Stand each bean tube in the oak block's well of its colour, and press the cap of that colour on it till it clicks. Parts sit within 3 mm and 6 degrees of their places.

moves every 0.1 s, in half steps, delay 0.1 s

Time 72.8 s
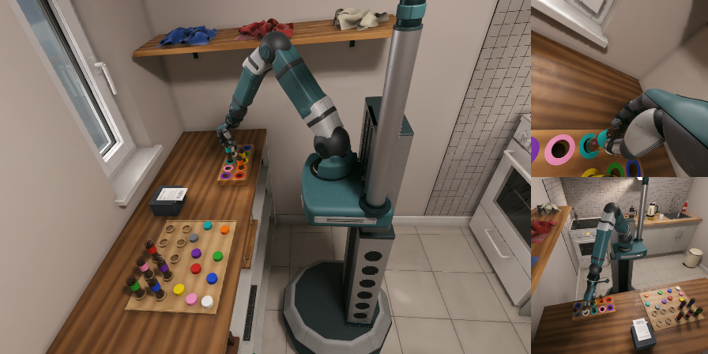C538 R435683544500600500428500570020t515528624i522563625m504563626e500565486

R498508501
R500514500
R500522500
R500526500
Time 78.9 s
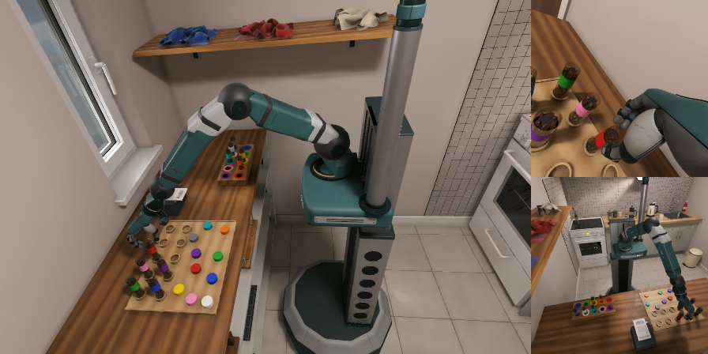C538 R377692409500600500402500479037t515520625i522573625m504573625e471582433

hold
hold
Rt500506500i499495500m500496500
hold
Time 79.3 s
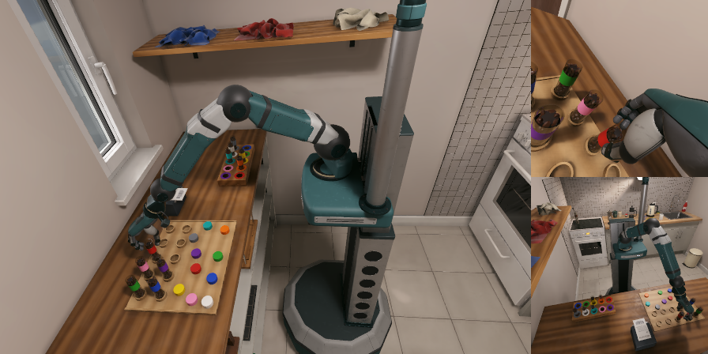C538 R377693409500600500402500479037t515521625i522573625m504573625e470583433

Rt500506500i500495500m500496500
Rt500505500i500494500m500496500
Rt500505500i500495500m500496500
Rt499502500m500496500
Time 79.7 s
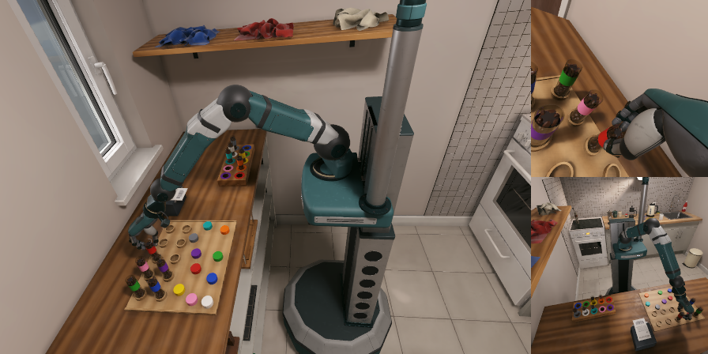C538 R377693409500600500402500479024t516527625i521566626m504567625e470583433

Rt500500499i500500499m500496500
Rt500503499i500498499m500501500
Rt501509498i500494499m500500499
Rt501515497i500491498m500498499
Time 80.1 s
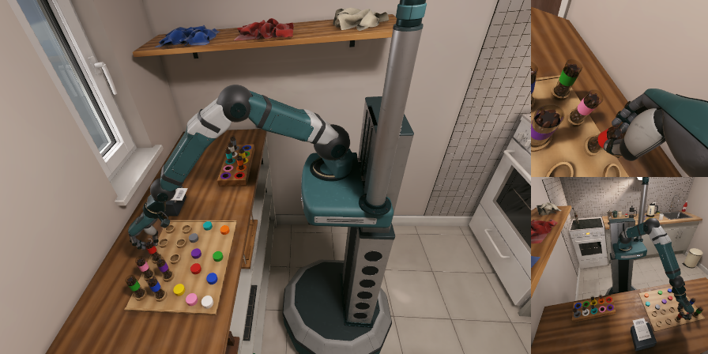C538 R377693409500600500402500479023t515527625i521565625m504566625e470583433

Rt501516496i500489497m500495499
Ri499489497
hold
Rm501496498
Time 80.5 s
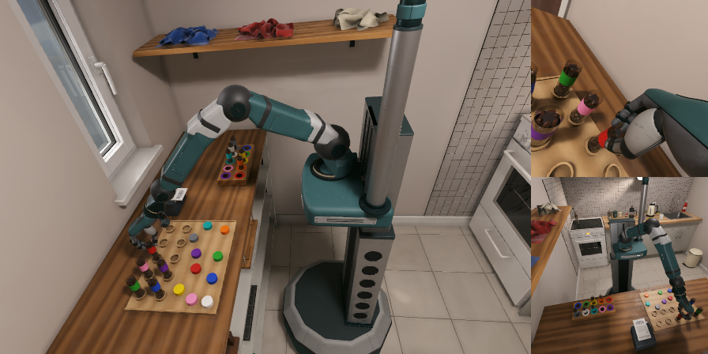C538 R377693409500600500402500479020t515530624i521565626m504565625e470583433

hold
R500496500
R500482500
R501464502
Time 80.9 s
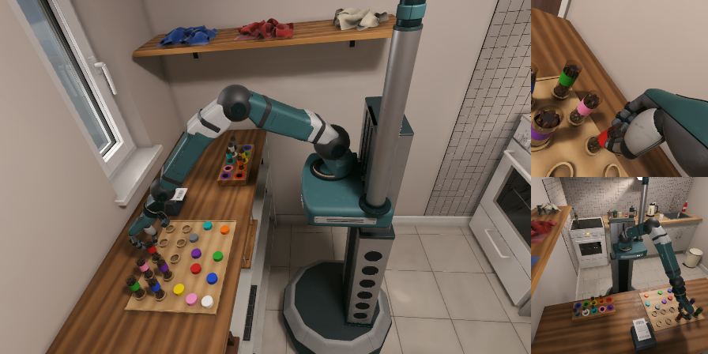C538 R377693409500600500402500479020t515529625i521565626m504565625e470583433

R509450512500502500500t502515495i499489496m500495498
R516442524500504500500t502516495i499488496
R532448548500506500500
R547460569500510500500
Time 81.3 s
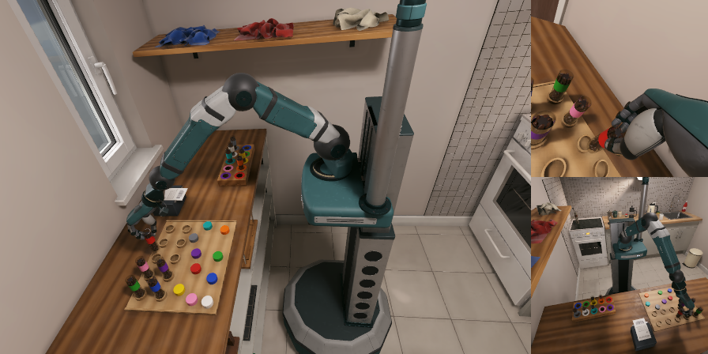C538 R381681415499600500402499482020t515529624i521564625m504565625e477574437

R556476581500514500500
R558486587499514498500
R559492588501516497500
R560496590502516499500
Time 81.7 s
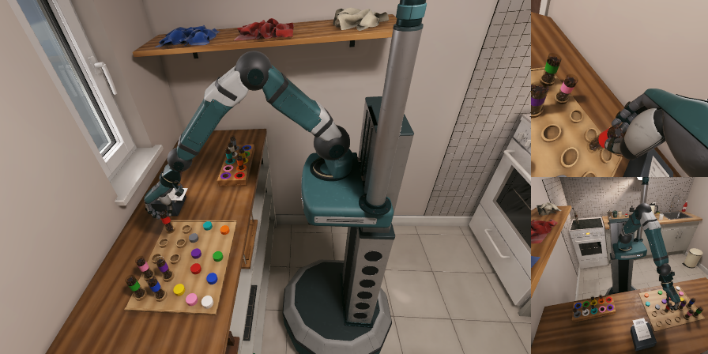C538 R392677431499600500400499491020t515529624i521564625m504565625e485566442

R560498590500516500500
R558496591499518498500
R558496591499520498500
R560496592502520499500
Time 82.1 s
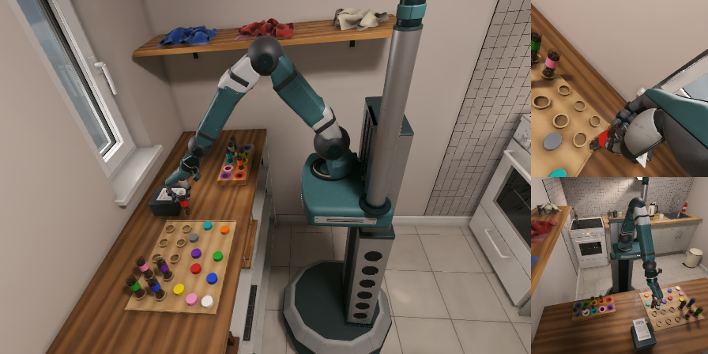C538 R405676450499600499400499505020t515529624i521564625m504565625e493559449

R560496592502520499500
R560498592501522497500
R559498593501522497500
R559496593502524499500
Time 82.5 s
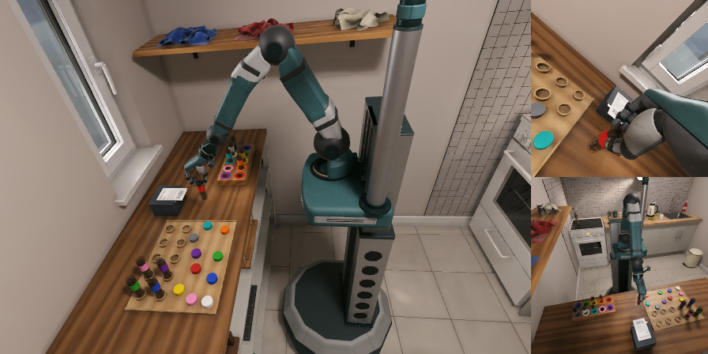C538 R418676469500600499402500521020t515529624i521564625m504565625e501555455

R560496592500524500500
R561496594502524499500
R559496595502526499500
R561498594500526500500
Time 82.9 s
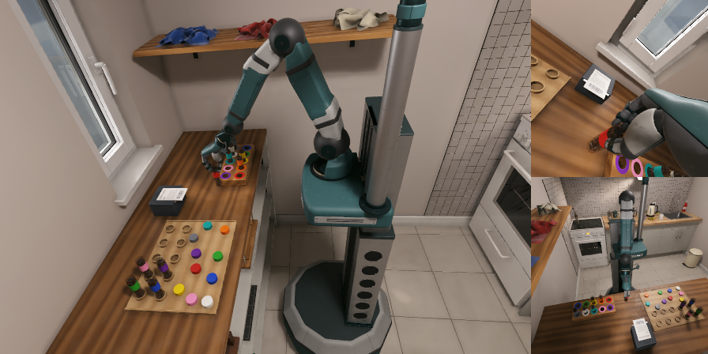C538 R431675488499600500408499538020t515529624i521564625m504565625e508552460

R561502594500526500500
R560510590501526497500
R551520579501522497500
R540528564502518499500
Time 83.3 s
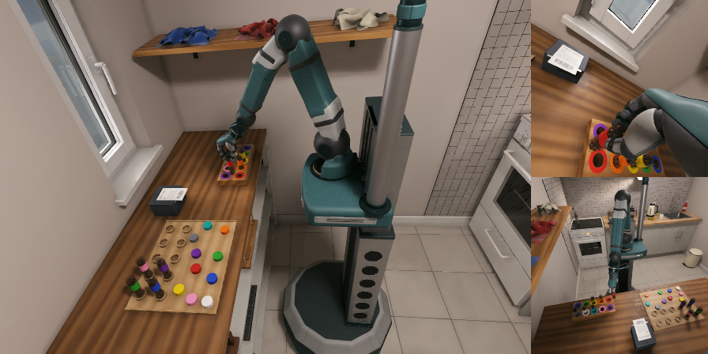C538 R444676506500600500417500555020t515529624i521564625m504565625e513552465

R525530542502512499500
R515528522
R506518510
hold
